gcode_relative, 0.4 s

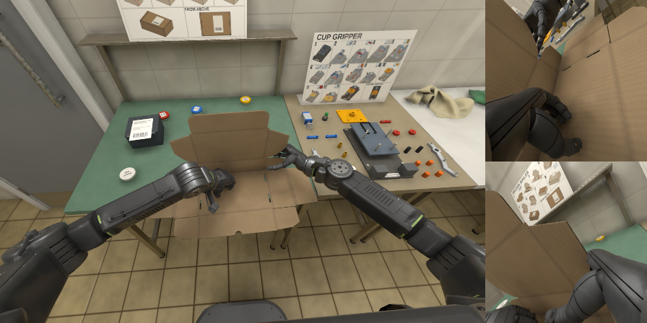R 527 -115 960, 0 97 -26, 99 3 10, 60, tips 13 4 104, 17 76 105, 3 77 105, -11 77 102, -23 76 91. L 476 30 865, 11 9 -99, -64 77 0, 31, tips 13 -17 104, 18 -60 105, 4 -61 105, -11 -62 102, -23 -64 92. Base. Camera 127 -7 1437, 63 -5 -77, -7 -100 0

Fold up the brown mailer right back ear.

T1 G91 G1 X28.7 Y2.0 Z-6.9 A-3.1 B3.4 C-3.7 S72.7
T1 M100 (thumb) 0.0 -5.4 0.0
T1 M100 (index) 1.1 7.2 -0.5
T1 M100 (middle) 0.1 4.9 0.4
T1 M100 (ring) 0.0 5.5 0.0
T1 M100 (little) -0.2 4.8 -2.0
T2 G91 G1 X0.0 Y0.0 Z0.0 A0.0 B0.0 C0.0 S38.4
T2 M100 (thumb) -0.3 -1.4 0.1
T2 M100 (index) 0.7 -1.4 0.6
